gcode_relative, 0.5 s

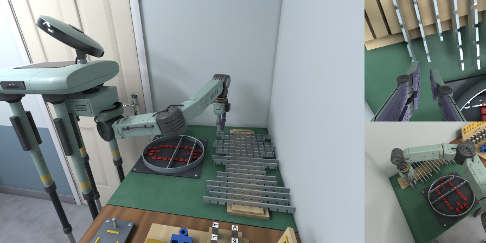R 716 216 956, -2 0 -100, -22 -98 1, 15. Base. Camera 801 -771 1444, -26 87 -41, 97 25 -7

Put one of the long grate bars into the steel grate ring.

G91 G1 X19.0 Y16.4 Z-3.9 A-0.2 B-0.3 C12.3 S15.0
